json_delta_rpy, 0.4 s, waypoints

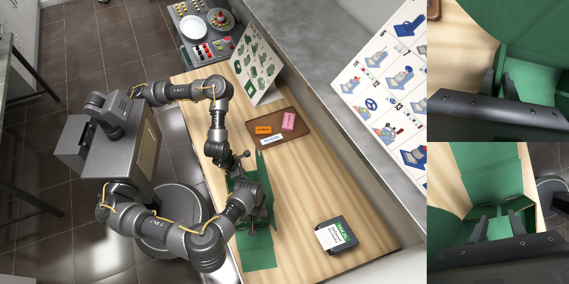R 546 -223 88, 1 0 -100, -99 -14 -1, 44. L 528 -10 57, 47 -1 -89, 14 -99 9, 21. Base. Camera 489 -530 1183, -9 53 -84, 100 2 -9

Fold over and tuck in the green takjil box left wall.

{"right": {"position": {"x": 0.7, "y": -1.8, "z": -11.1}, "rotation": {"roll": -0.1, "pitch": 0.7, "yaw": 0.0}}, "left": {"position": {"x": 5.7, "y": 4.3, "z": -13.1}, "rotation": {"roll": 5.2, "pitch": -0.7, "yaw": 0.0}, "grip": 0.04}}
